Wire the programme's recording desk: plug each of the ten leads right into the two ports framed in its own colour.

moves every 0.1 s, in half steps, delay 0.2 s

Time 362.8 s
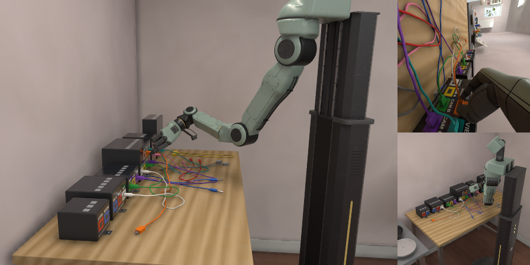C511 R446601638423563503492494400004t519541648i523572650m508554576r487552568e547572604

R504500499
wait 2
Rt502520494i502480493
Rt501500500i500499500
Rt500499500i501500500
Ri501500500
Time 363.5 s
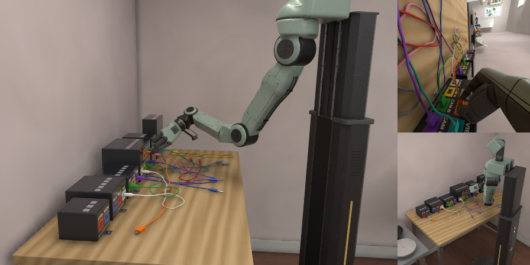C511 R446601638422563503492494401005t518540648i521573650m508554576r487552568e547572603

Rt500500499i500500499
Ri500501499
Rt501496499i500504499m500500501r500500501
Rt501492500i499508500m500499506r500498505
Rt501493501i498506500m500498509r500497508
Rt500497501i498502500m500498509r500497508
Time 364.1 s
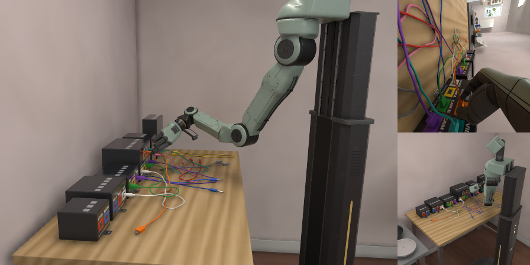C511 R447601637422563503492495400011t519536648i522577649m508554577r487552568e547572603

R507492496i499499500m499500507r500499506
R520480491m500500503r500500504
R525474477501494501500m500501502
R525476458501488501500m500500502
R520484455500488500500r500500501
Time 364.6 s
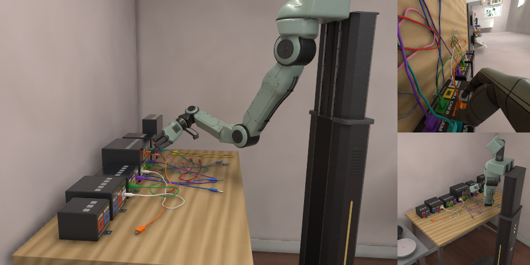C511 R449599637423563503492495400017t519531649i520581650m508552588r487548578e549573602

R513490465500490500500
R507494476
hold
hold
hold
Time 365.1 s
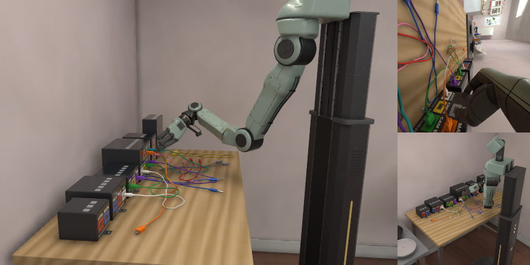C511 R454594627422563497500496400016t519531649i520581650m508552589r487548580e552576598

hold
hold
R500498500e497508503
Re494518506
Re494524506
Re493526507
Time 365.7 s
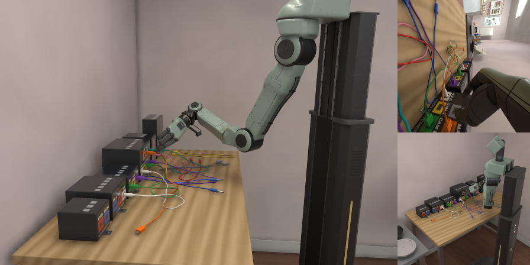C511 R454594627422563497500495400016t519531649i520581650m508552590r487548580e551578598

R500500500e493526507
Re494522506
R500500500e496516504
Re497508503
hold
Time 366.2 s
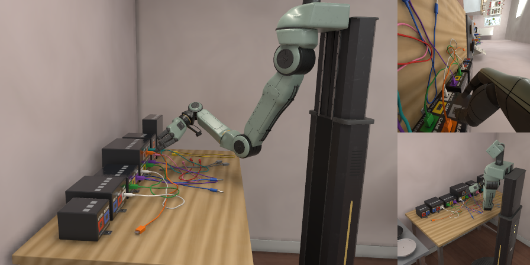C511 R454594627422563497500496400016t519531649i520581650m508552590r487548580e550583600

hold
hold
R501502479500494500500
R503506458500488500500
R501508436500484500500
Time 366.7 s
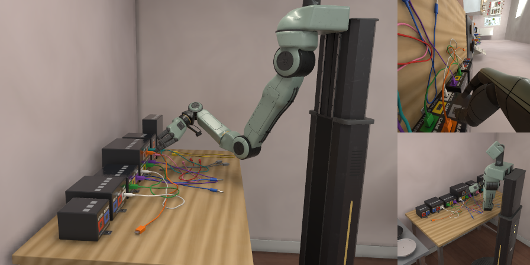C511 R454594626422563496501495400016t519531649i520581650m508552590r487548580e550584600

R501510419500478500500
R501510402499474501500
R503512393499472501500
R503512387500470500500
R500512387500468500500
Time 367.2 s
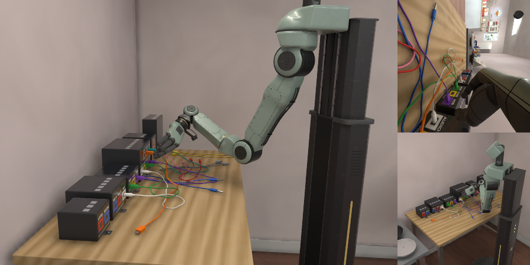C511 R454597604424562481520495402016t519531649i520581650m508552590r487548580e550587593

R501514388497468500500
R501512388497470500500
R500512387500470500500
R501512385500468500500
R501512385497468500500
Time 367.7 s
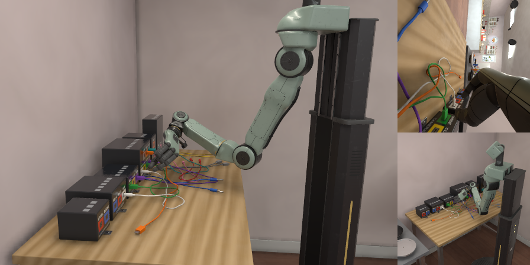C511 R455601568434562459550496413016t519531649i520581650m508552590r487548580e548590581

R500512387497470500500
R500512390499470501500
R500514387499470501500
R500514387500470500500
R498514388500470500500
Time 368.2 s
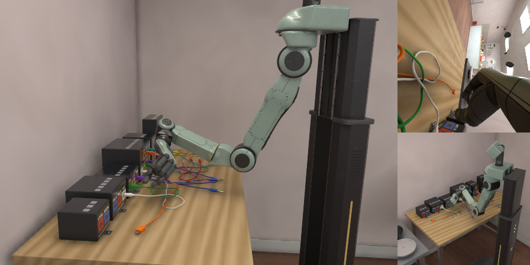C511 R456604539447562442571496430016t519531649i520581650m508552590r487548580e544589573

R498516394497472500500
R498516405497474500500
R500518421500478500500
R498520439500484500500
R499524465499492501500
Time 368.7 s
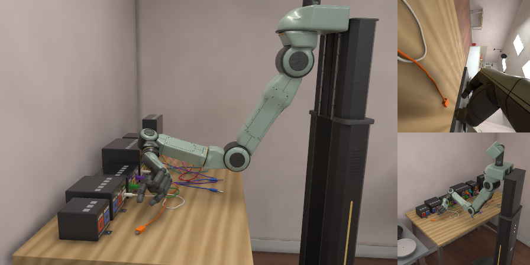C511 R457609507465562429588495453016t519531649i520581650m508552590r487548580e533584562

R500524486
R500516497500498500500
hold
hold
hold
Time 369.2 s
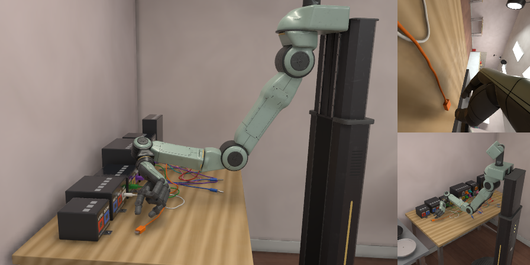C511 R457614502469561427590495457016t519531649i520581650m508552590r487548580e531583559

R499510499t500502500
R497522497t501509498i501493498m500500498r500500498
R494530494t500502500i500499500m500501500r499500500
R494534494t501508498i501493498m500500498r500500498
R497532494t499496501i499503501m500500501r500500501
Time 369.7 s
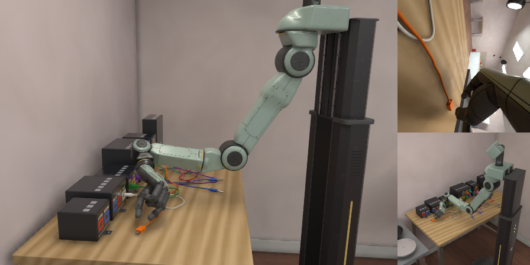C511 R457617501469561427590495457010t520536648i521577649m508552588r487548579e531583559

R499526499
R500518500t499494501
R500512500
R500508500
hold
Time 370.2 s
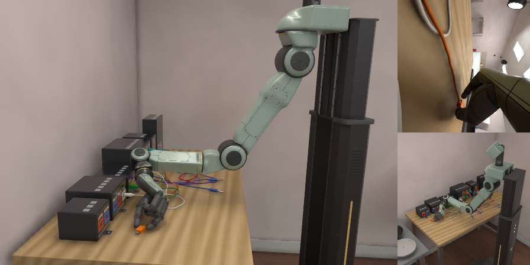C511 R456624500469561427590495457014t519533649i520580650m508552589r486548579e530582559

R500502500503500500500
Rt502499500
Rt503499501
Rt502501500i500499500
Rt502504500i501496500
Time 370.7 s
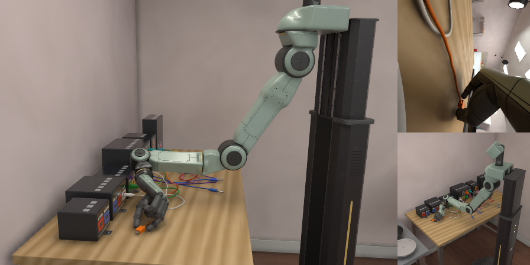C511 R456625501468562428590496457014t518533648i520580650m508552589r486548580e530582559

Rt502505500
Ri501496500
Rt501504500i500495500
Rt501504500
Rt501504500i500495500
Rt501501500i501494500
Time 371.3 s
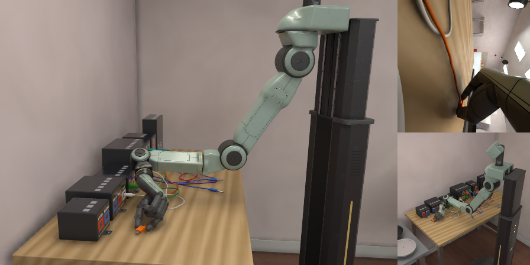C511 R456625501468562428590496457008t518537649i521576650m508552589r486548580e530582559

Rt502503499i501496499
Rt502508498i502491497m500500497r500500498
Rt502514496i502487495m500500496r500500496
Rt502514496i502486495
Rt502514496i502486496m500500496r500500496
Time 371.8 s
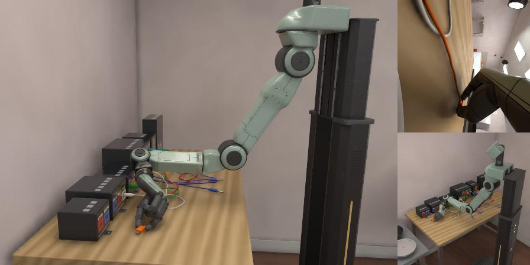C511 R456625501468562428590496457005t519539648i521574650m508552588r486548578e530582559

R500500500m500500496r500500497
R500498500m500500496r500500497
R500494503t502511497i502488496m500500496r500501497
R501488504t501507499i501493498m500500496r500501497
R503482506t501506499i501494498m500500496r500501497
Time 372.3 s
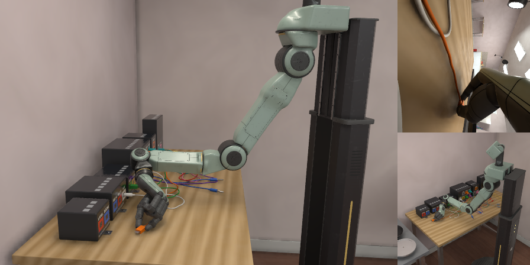C511 R456624501468562428590496457005t519539648i521573650m508552582r487549573e530583559

R504478507m500501498r500501498
R503476506r500502498
R501474504r500501499
R501476501
R500480500
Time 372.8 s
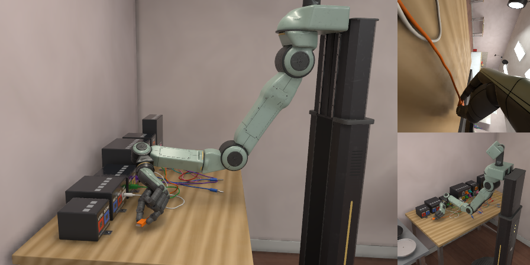C511 R457619502468562428590496457006t519538649i521573650m508553578r486551569e531583559

R500484500
R500488500
hold
hold
hold
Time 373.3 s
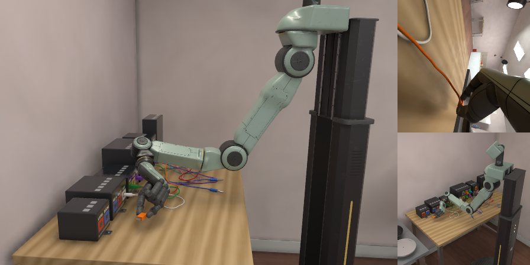C511 R457614502468562428590496457006t519538649i521573650m508553578r486551569e531583560

R503484503499502499500t501510497i501491498
R507466510499506499500m500500499
R523458525499514501500t502511497i502490497r500501499
R540456542497520500500i502488496m500501499
R551456554496526499500t502513496i502486495
R555460558494530500500t502516495i502484495
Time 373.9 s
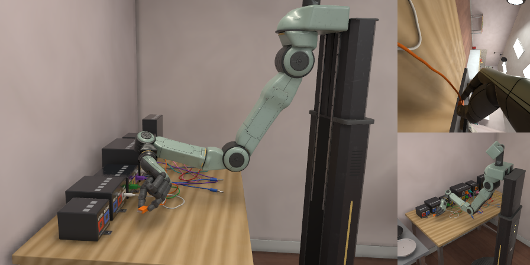C511 R459608505464562430588496452005t519539648i521573650m508553577r486551568e535585561

R558462564494534500500t502518494i503482494
R561462572494536500500t502520493i503480493
R558464578496536501500t503521493i504478492m500500499
R553470583496536501500
R544476589496534501500
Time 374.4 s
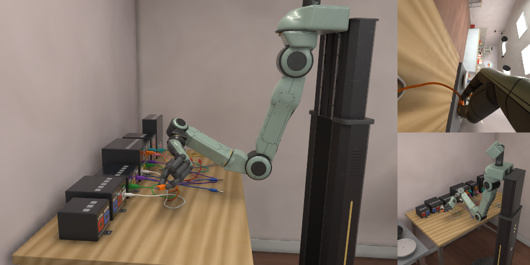C511 R473597523445559441569493428005t518540648i521573650m508554576r486552568e559595566

R538480592499532501500
R533486595499532501500
R527490598500532503500
R523492599500530503500
R520494599501528501500
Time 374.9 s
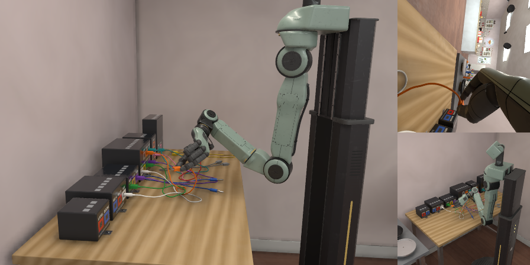C511 R485590549428556460543492410005t518540648i522573650m508554575r486552568e578598566

R516498600503528503500
R514500602503528503500
R512500602503528503500
R507500603504526501500
R504502603504524501500
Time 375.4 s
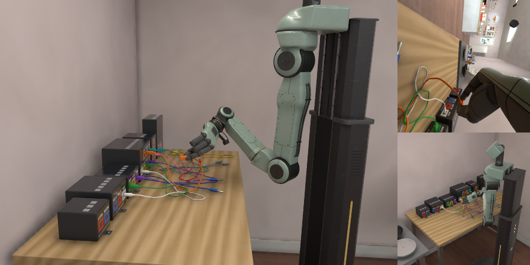C511 R490588580418554483516493401005t518540648i522573650m508554575r486552568e581598566

R503504605503524500500
R502504606503522500500
R500504605503520500500
R496506603503518500500
R492506605503516500500
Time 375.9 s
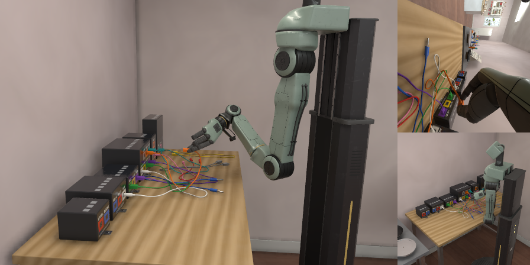C511 R491589606415553500496495400005t518540648i522573650m508554575r486552568e577597573

R487508603503514500500
R485508598503510500500
R486508585503506497500
R486508571
R486506554
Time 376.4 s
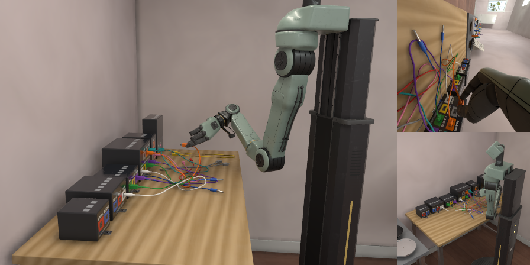C511 R488590634416553511484496401005t519540648i522573650m508554575r486552568e572594589

R487504538
R493502521t504520493i503479492
Rt503514496i501486495r500500499
Rt503509498i501490497
hold
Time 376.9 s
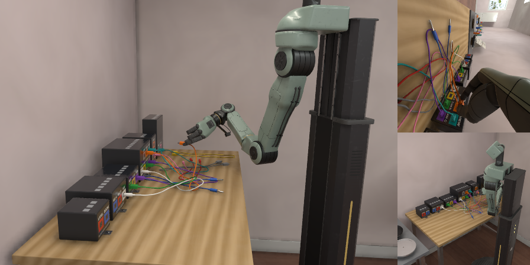C511 R485592648417554512483497401005t519540648i522573650m508554575r486552568e568590599

R500500500
R492502509t501510497
R483506520
R476508535500498497500
R472510551499496496500
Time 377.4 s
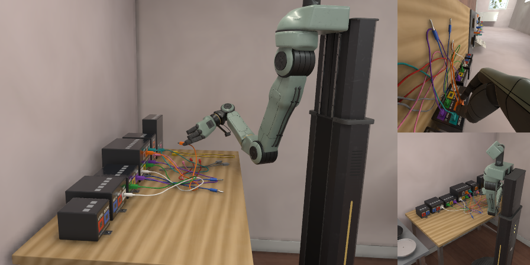C511 R484592649417554513483497402006t520539649i521573650m508554575r486552567e568590599

R468512564499496493500t500511497i501488497r500500501
R468512572499496490500t500513496i502486496
R463512568499494490500t501516495i503483494
R459512558499494493500t501518494i503481493
R453512550500496492500t501520493i503479492
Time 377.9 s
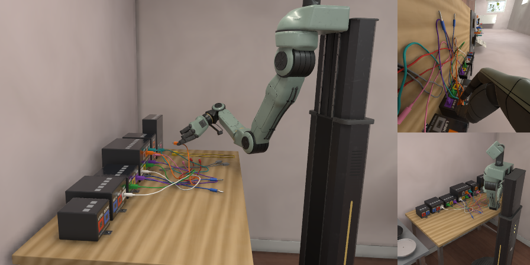C511 R475596665419559508487496401005t520540648i521573650m508554575r486552568e557577618

R445512538500496492500t501521493i503478492
R441514528500496494500
R446512517
R455508506
R467504501501502499500
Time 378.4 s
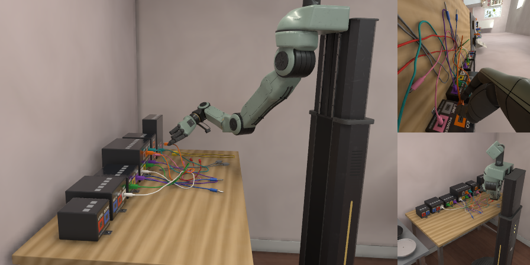C511 R461600676423563503492495400005t519540648i521573650m508554575r486552568e545561631

R479502501
R490500501t501518494i503481493
Rt501511497i502488496r500500499
R500500500t501509498i502490497
Rt500509498
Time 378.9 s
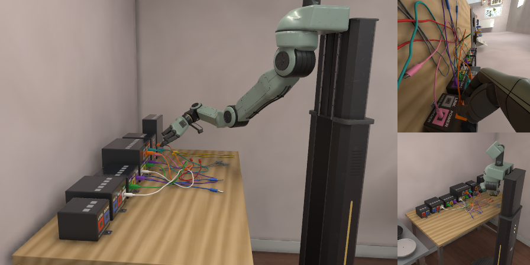C511 R454601677423564504491495400005t519540648i521573650m508554575r486552568e542557632

Rt500511497i502488496
R496498501501496499500t501512496i502487496
R493498504501492499500
R492496503500494500500t501514496i502485496
R494500500t501512497i502487496
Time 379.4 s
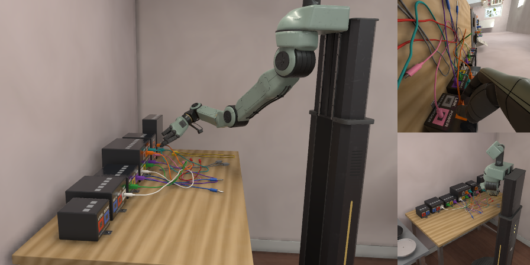C511 R453601677423564503493496400005t519539648i521573650m508554575r486552567e540554634

R496500499
R496498499
R494500500
R493500501
Rt501515496i502484495r500500501
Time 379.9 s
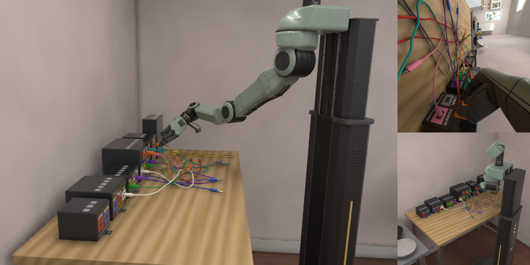C511 R452601677423564501495496400005t519539648i522573650m508554575r486552567e539552635

Rt501518494i503482493
Rt501521493i503479492
Rt501523492i503476491
Rt502530488i504470487m500500501
R494502500t504536484i507464483
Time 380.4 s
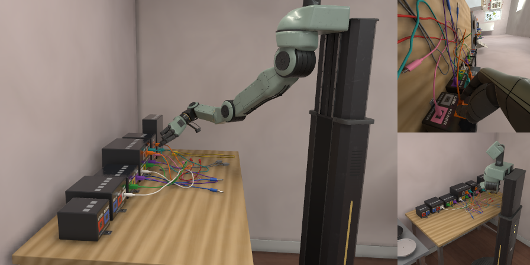C511 R452601677423564501495496400005t519540648i522573650m508554575r486552568e539552635

R492502500t505536484i507463482
R489500500
R489500500
R486502500
R484502501
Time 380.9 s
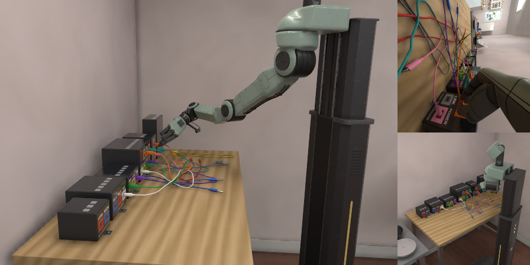C511 R451601677423564501495496400004t519541648i522573650m508554576r486552568e538551636

R483500503
R482502501
hold
hold
R483502500501502501500t505539481i507460479
